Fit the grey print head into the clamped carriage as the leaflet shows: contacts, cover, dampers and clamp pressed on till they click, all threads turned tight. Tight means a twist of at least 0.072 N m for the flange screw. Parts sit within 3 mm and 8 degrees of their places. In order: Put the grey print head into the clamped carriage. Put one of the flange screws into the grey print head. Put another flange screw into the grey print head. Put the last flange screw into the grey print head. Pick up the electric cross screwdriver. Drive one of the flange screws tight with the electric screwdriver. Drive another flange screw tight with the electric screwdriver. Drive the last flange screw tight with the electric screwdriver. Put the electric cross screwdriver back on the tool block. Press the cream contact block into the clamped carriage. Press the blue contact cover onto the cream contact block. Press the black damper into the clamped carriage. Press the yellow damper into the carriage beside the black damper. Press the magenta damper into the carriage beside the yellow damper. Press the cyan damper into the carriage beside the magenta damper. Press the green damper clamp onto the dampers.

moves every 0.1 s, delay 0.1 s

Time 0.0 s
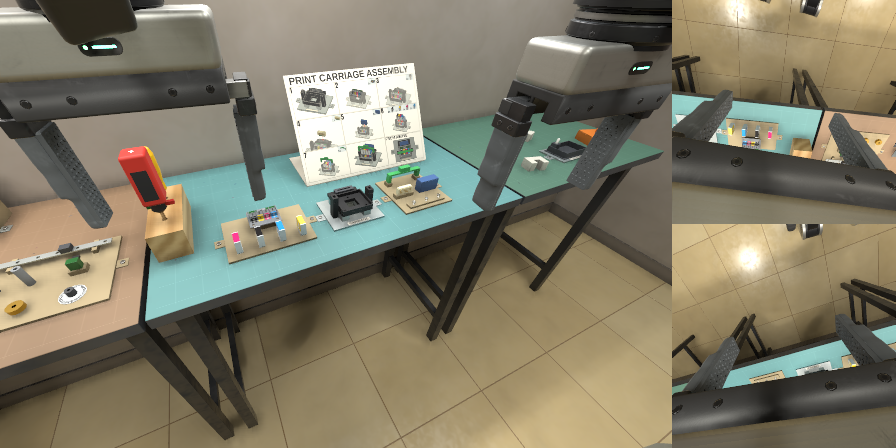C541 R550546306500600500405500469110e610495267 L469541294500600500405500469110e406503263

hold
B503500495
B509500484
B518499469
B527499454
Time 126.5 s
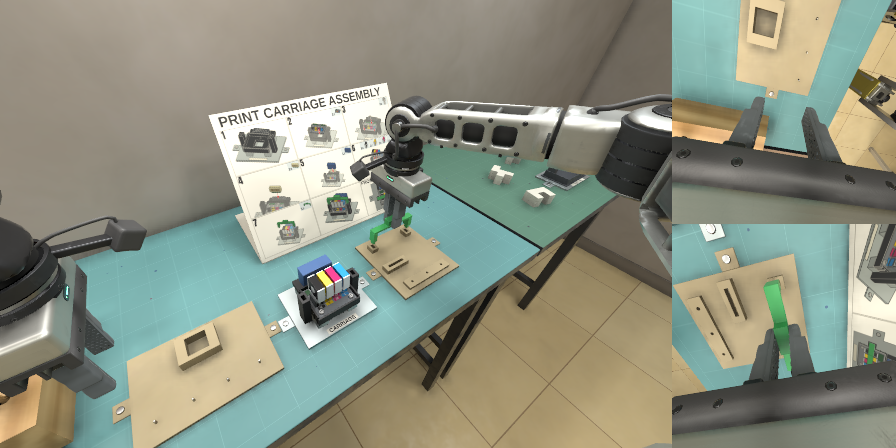C541 R528599359500600501445500583013e583537313 L436586280500600499555499417044e379525238

R477471471
R474476466e496486501
R472482464
R470486463
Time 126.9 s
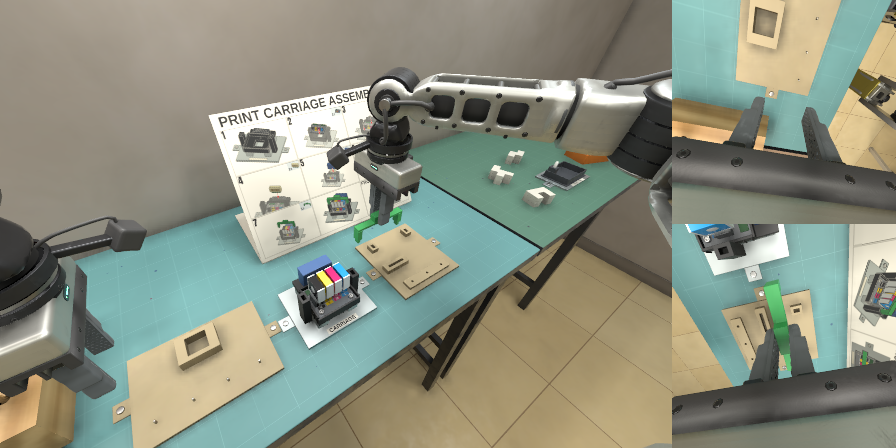C541 R519588347500600501445499583013e583532313 L436586280500600499555499417044e379525238

R469489463
R470493462
R470499462
R471505464
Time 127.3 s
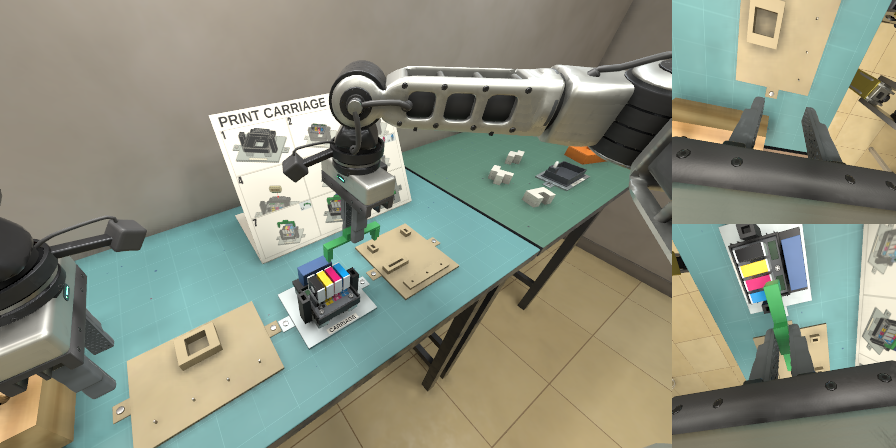C541 R505584330500600501445500583013e577529315 L436586280500600499555499417044e379525238

R479513473
R488518484
R495513494
R498504499
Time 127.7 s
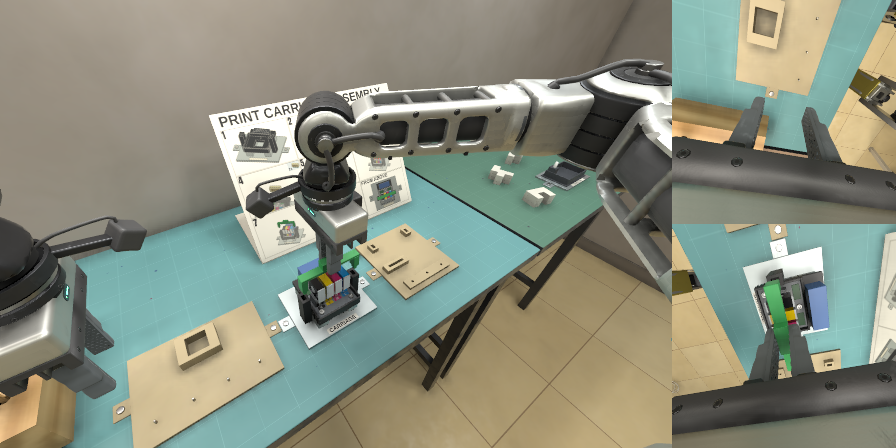C541 R497590320500600500445500583013e569532317 L436586280500600499555499417044e379525238

hold
hold
R500504501e500499500
R500508501500501500500
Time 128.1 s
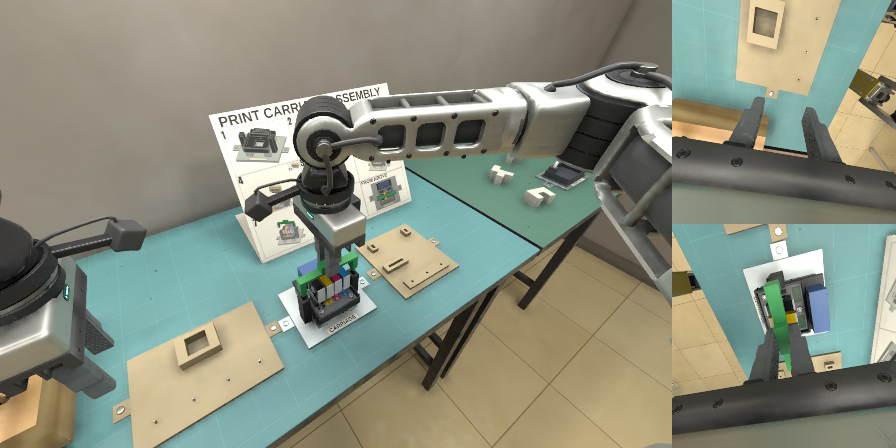C541 R497591320500600500445500583013e569532317 L436586280500600499555499417044e379525238

R500509501
R501510500
R500510500
R500509500
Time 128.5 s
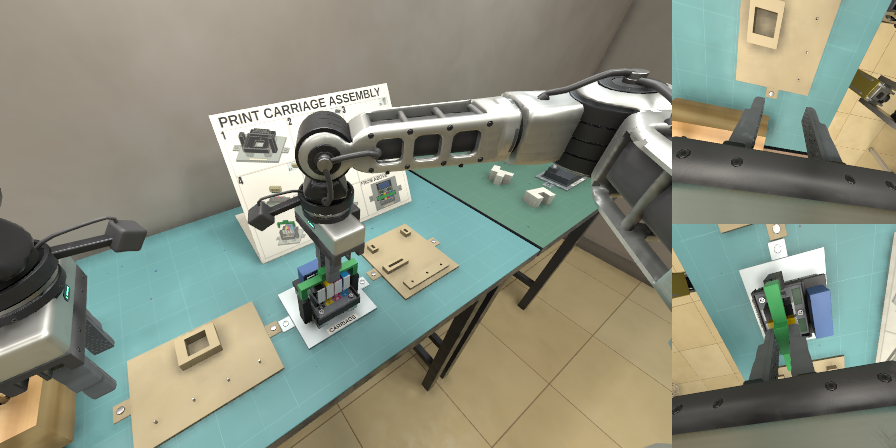C541 R497595320500600501446499584013e569533318 L436586280500600499555499417044e379525238

R500512500
R500516500
hold
R500514500
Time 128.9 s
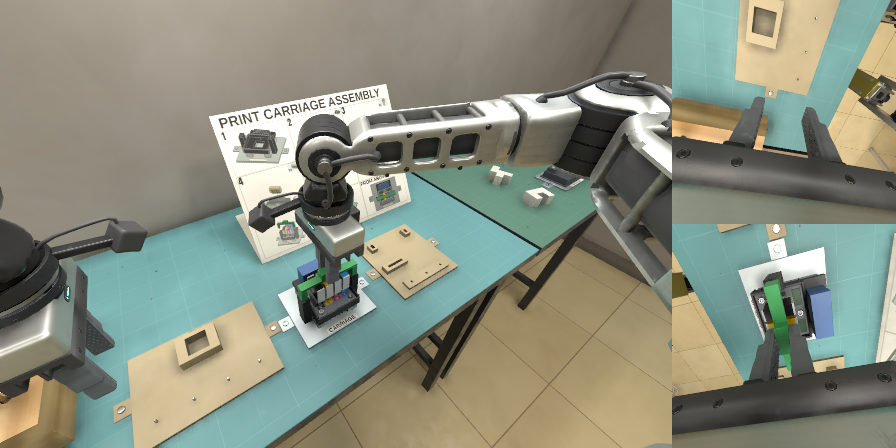C540 R497595320500600501445499584013e569534318 L436586280500600499555499417044e378525238

R500509500
R500503500
R500500500
R500498500
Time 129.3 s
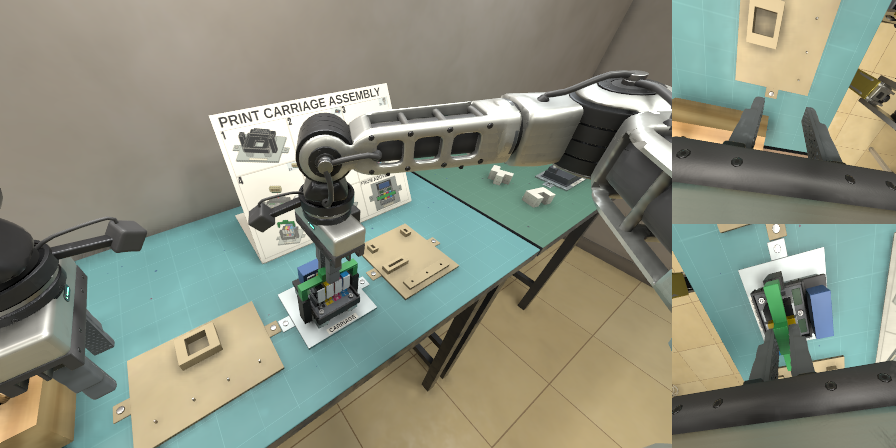C541 R497595320500600501446499584013e569533318 L436586280500600499555499417044e379525238

hold
hold
R500500500500500500500
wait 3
R500500500500500500511
hold
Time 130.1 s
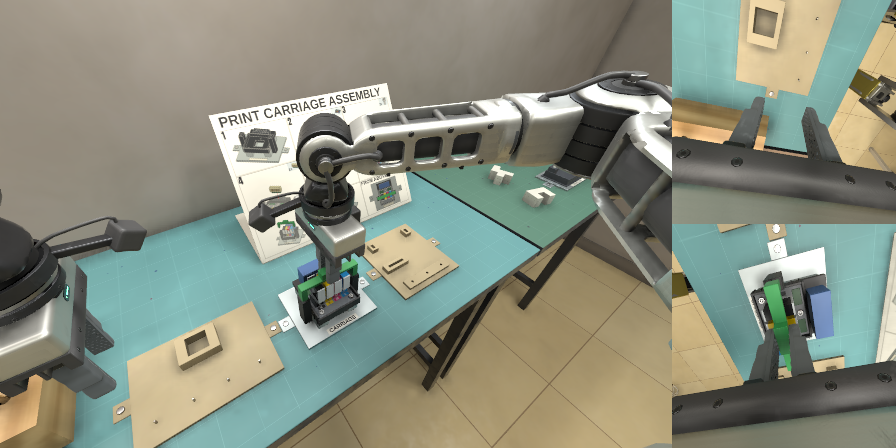C541 R497595320500600501446499584022e569533318 L436586280500600499555499417044e379525238

hold
hold
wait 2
R500483500
R503467502
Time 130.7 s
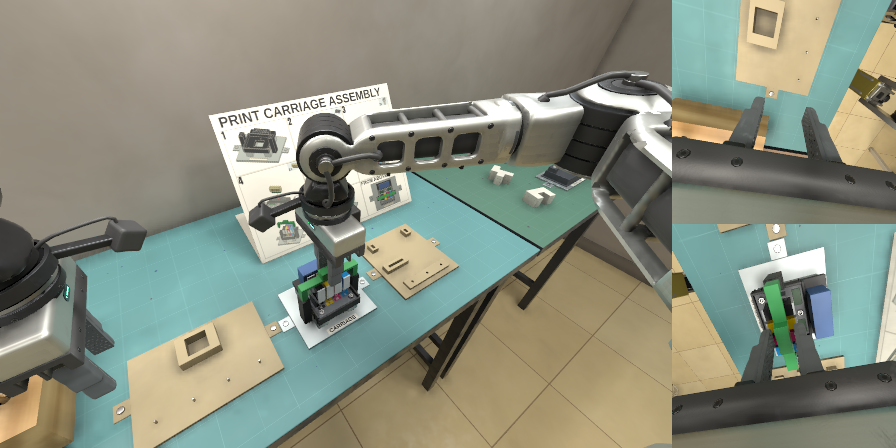C541 R497594320500600501446500584024e569533317 L436586280500600499555499417044e379525238

R516464508
R531470514499500500500
R541480519
R545489521
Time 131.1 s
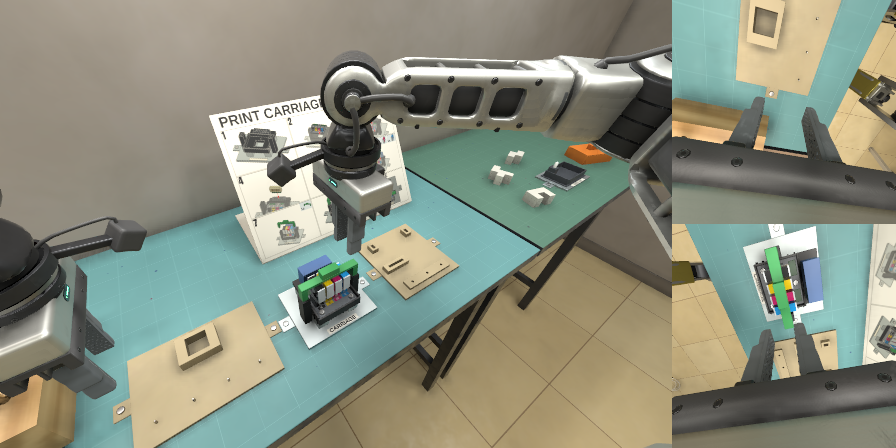C541 R507579324500600500445500584024e576528315 L436586280500600499555499417044e379525238

R546497522
R545503521
R537509517
R526512512
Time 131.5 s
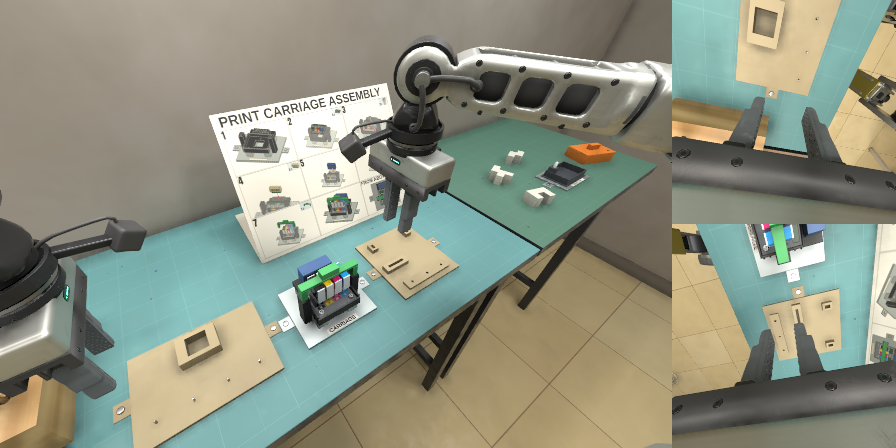C541 R526579334500600500446500584024e592530308 L436586280500600499555499417044e379525238

R514509506
hold
R500500500
hold
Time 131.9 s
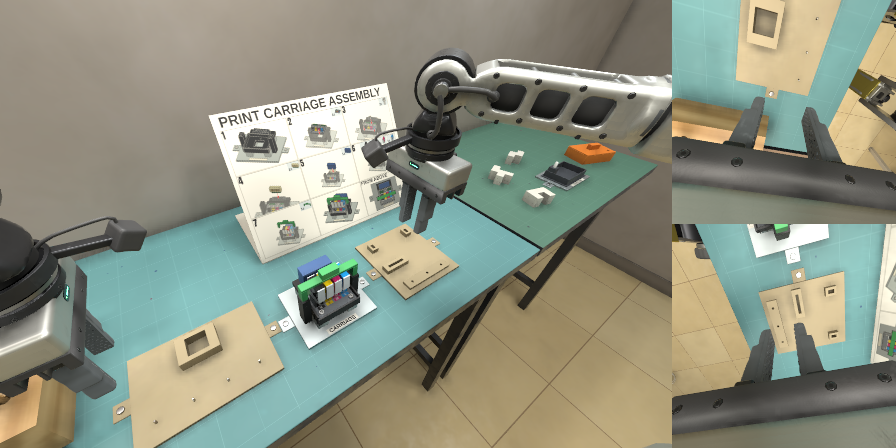C541 R532582336500600500445500584024e597532305 L436586280500600499555499417044e379525238

hold
hold
hold
hold
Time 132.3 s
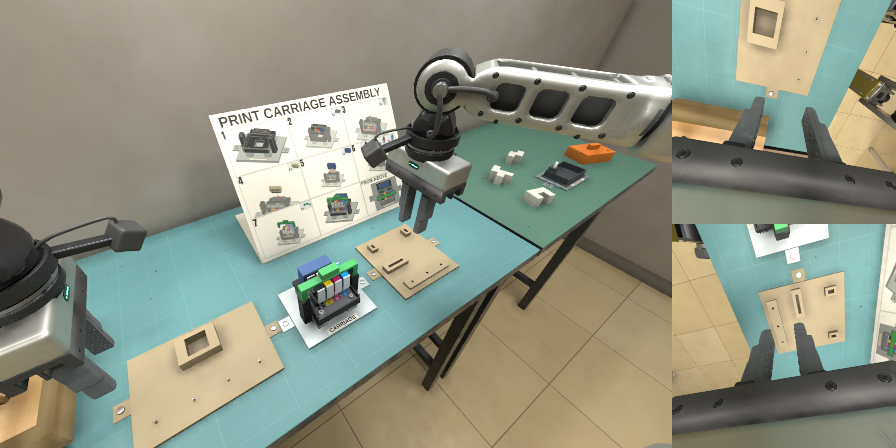C541 R531582336500600500445500584024e597532305 L436586280500600499555499417044e379525238

hold
hold
hold
hold
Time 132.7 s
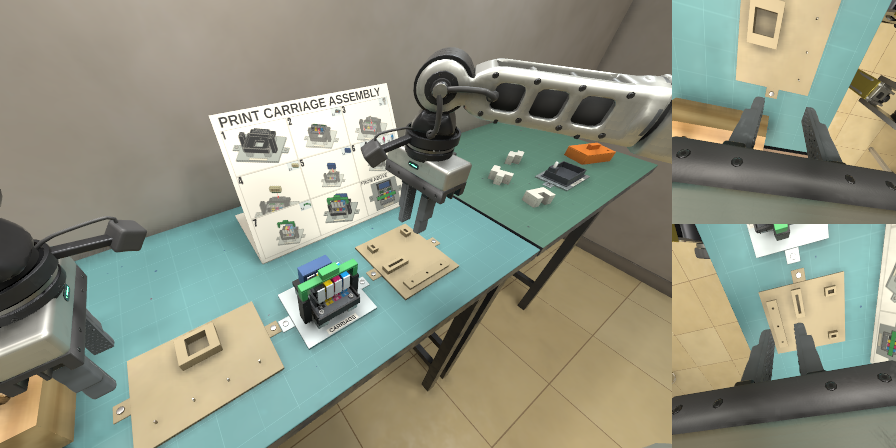C541 R531582336500600500445500584024e597532305 L436586280500600499555499417044e379525238

done
